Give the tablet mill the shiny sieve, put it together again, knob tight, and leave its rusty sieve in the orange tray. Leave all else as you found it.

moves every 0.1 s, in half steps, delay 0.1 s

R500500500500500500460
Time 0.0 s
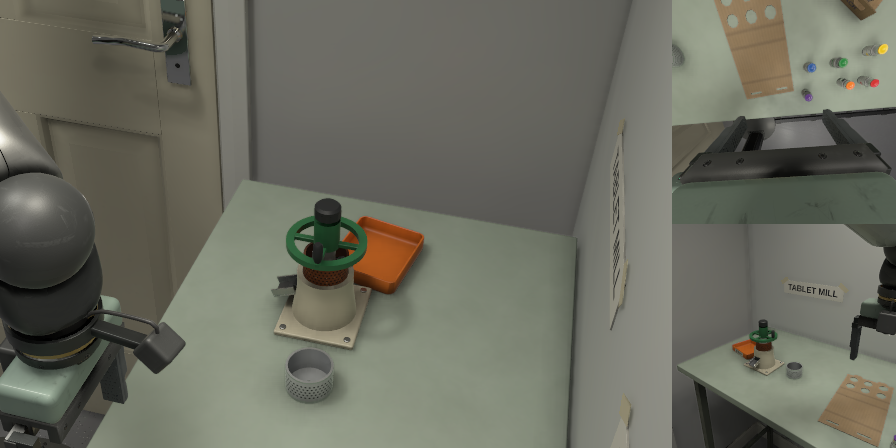C538 R453651366500600500475500403110e396561428

R506498510500504500460
R513496526500512500460
R525492549500524500471
R536490569500540500500
R543488582500554500500
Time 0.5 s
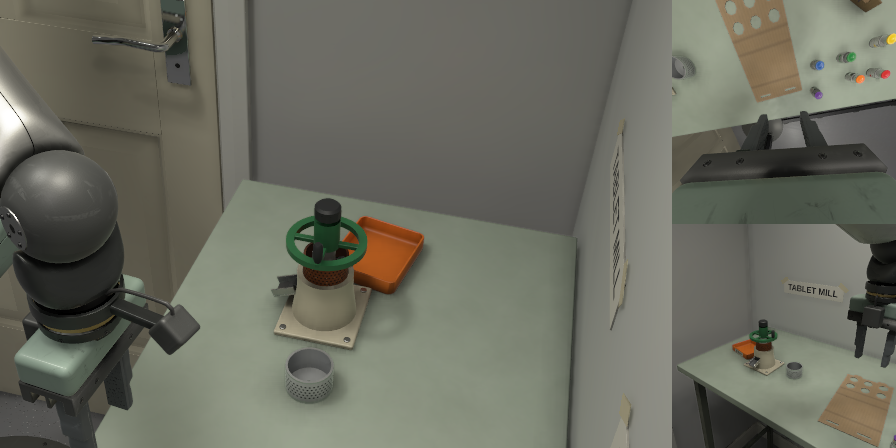C538 R457650373500600500462500407046e396560431

R544486588500566500500
R546486589500572500500
R548486590500574500500
R548486590502574501500
R545486590502574501500
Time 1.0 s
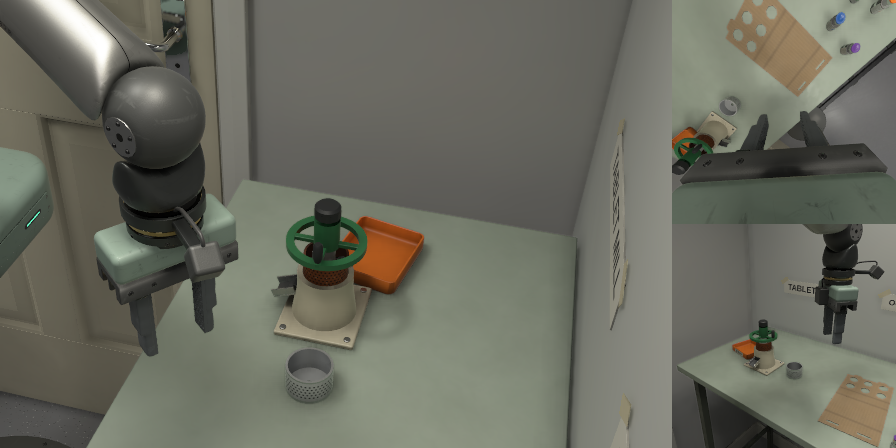C538 R470646397500600500414500449046e400555445

R546486589500574500500
R546486589500574500500
R548486590501574498500
R548488590500574500500
R547486591500574500500
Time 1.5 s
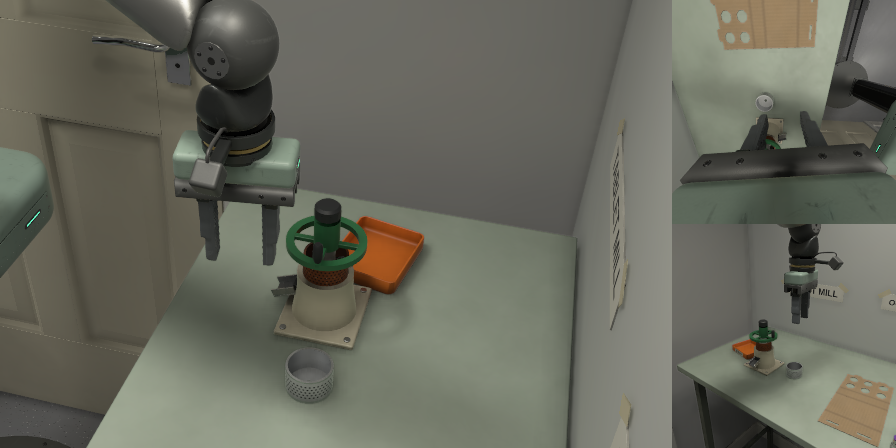C538 R483642422500600500401500517046e404554455

R548488590500572500500
R546488589500572500500
R546488589500574500500
R543490585501568498500e522508522
R539498577501556498500
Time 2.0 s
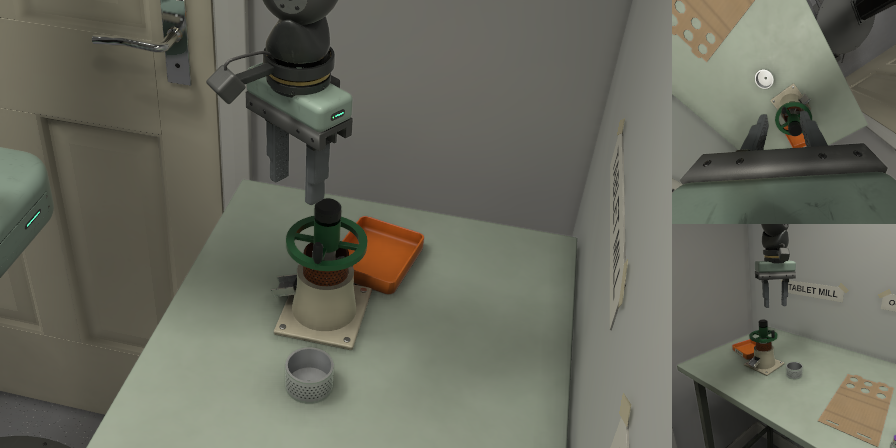C538 R496639447500600500434500576046e410555464

R532506560500540500500
R526516547500524500500
R515524527500512500500
R506524510
R499518502500502500500
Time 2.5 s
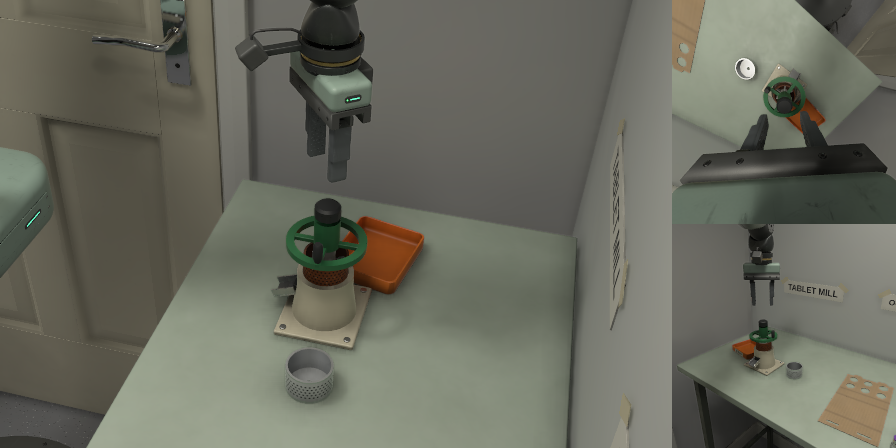C538 R503642460500600500457500590046e416558468

hold
R500502500
hold
hold
R500512500
R502532501
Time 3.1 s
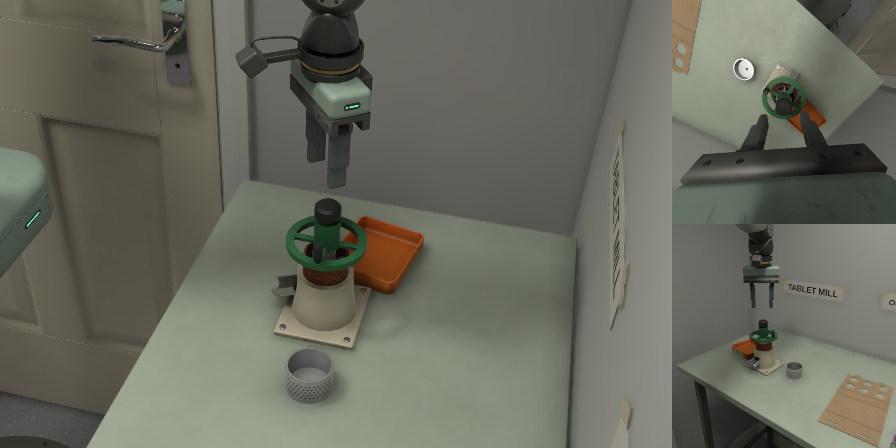C538 R503644460500600500458500591046e417558468

R503550502
R506560501
R503556502
R502540501
R498522499
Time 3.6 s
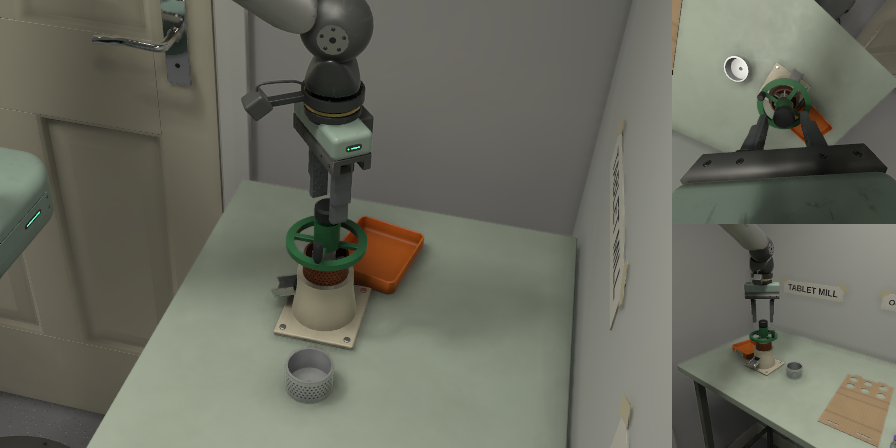C538 R503658460499600500458500591046e421561468

R500510500
R500502500
hold
R500498500500500500460
R500500500500500500460
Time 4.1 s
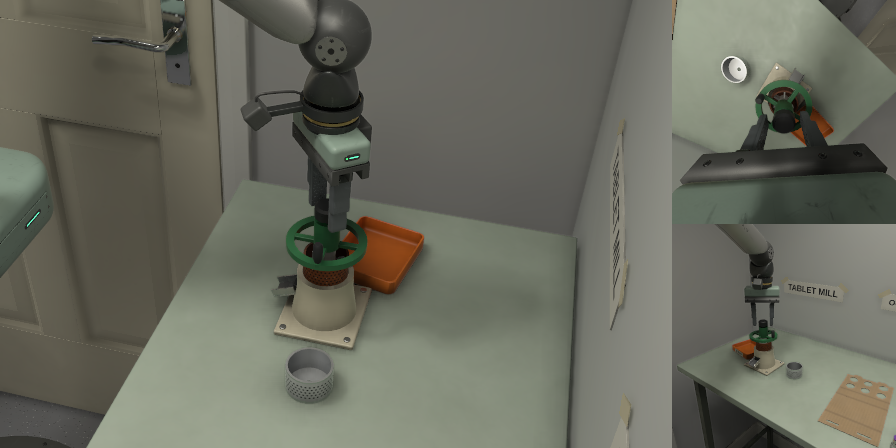C538 R503660460500600500458500591046e422562468

R500500500500500500460
R500500500500500500490
R500500500500500500490
R500500500500470500490
R500500500500426500500
R500500500500398500500
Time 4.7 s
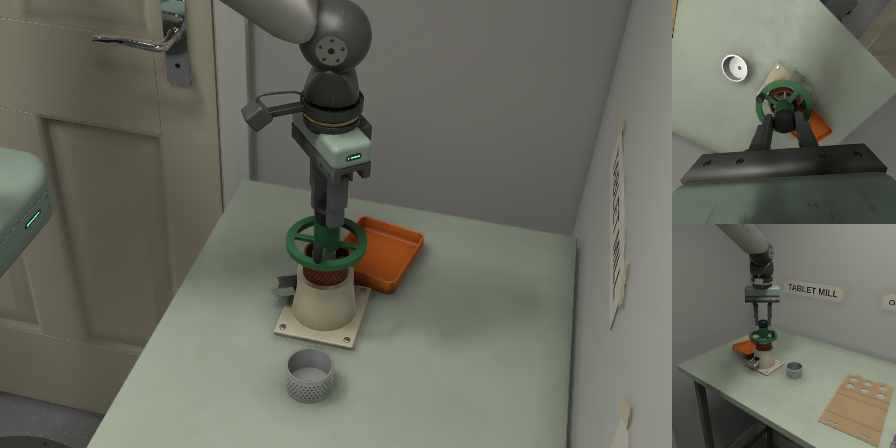C538 R503660460500600500450500587031e422562468

R500500500500390500500
R500500500500388500500e497502468
R500500500500390500500
R499500502500390500500
R499500502500390500500
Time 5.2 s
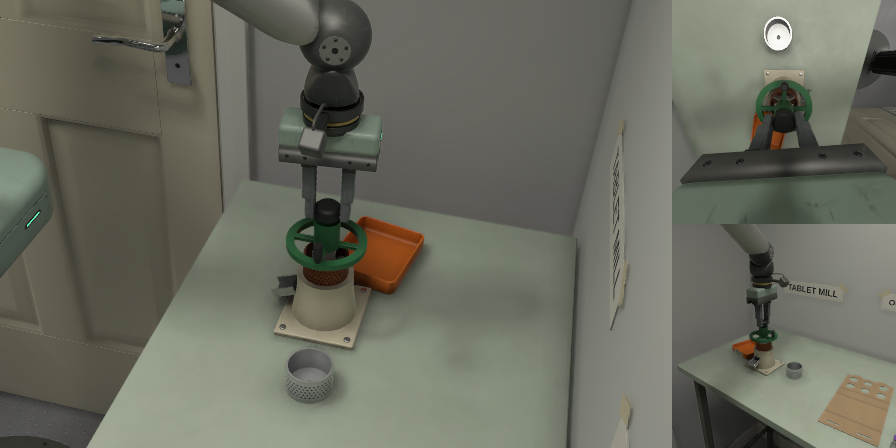C538 R503660460500600500400500504031e422562461

R499500502502390501500
R499500502502390501500
R497500501502390501500
R497500501500390500500e498508467
R497500501500392500500
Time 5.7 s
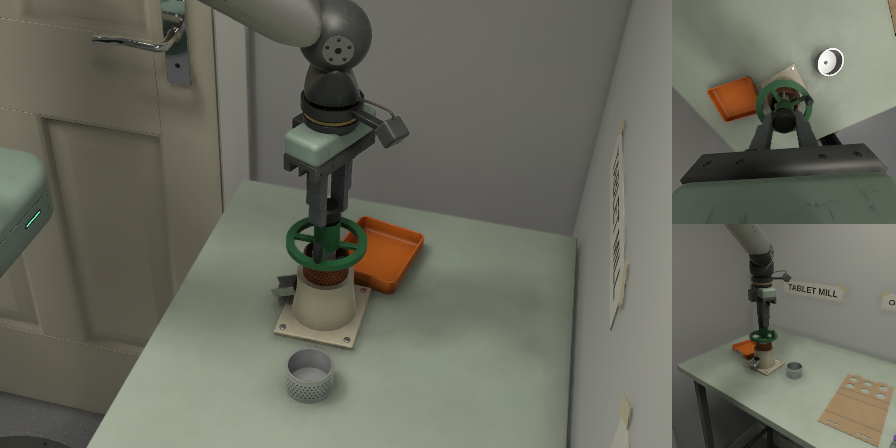C538 R504660460500600500447500415031e421563454

R497500501502392501500
R497500501499390502500
R498500499499390502500
R498500499502390501500e501514462
R498500499500390500500
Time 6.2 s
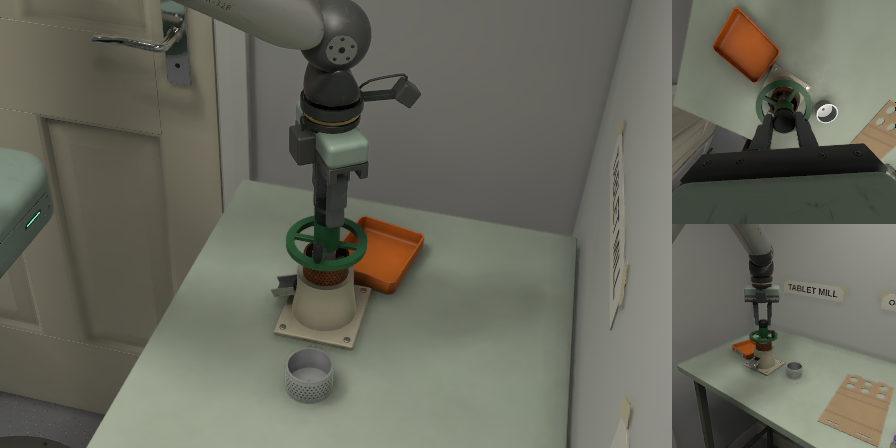C538 R504660460500600500546500411031e421566446

R498500499500390500500
R498500499499390502500e503520463
R498500499499390502500
R498500499500390500500
R499500497500390500500
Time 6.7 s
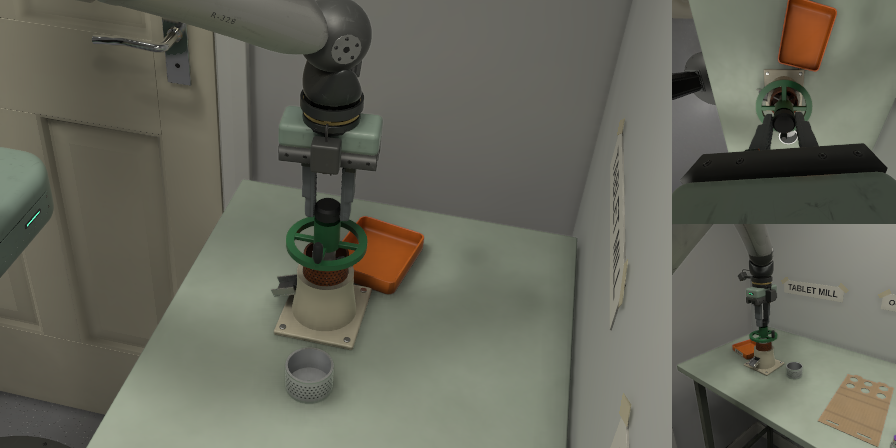C538 R503660461500600500600500496031e422571436

R499500497500390500500e506528462
R499500497500392500500
R501500498500392500500
R501500498500418500500
R501500498500464500500
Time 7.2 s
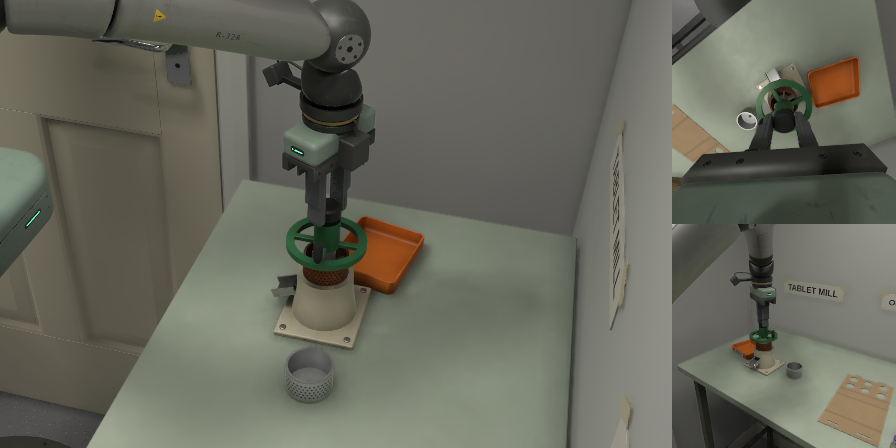C538 R503660460500600500554500584031e423577426

R501500498500492500500
hold
R501500498500502500510
hold
hold
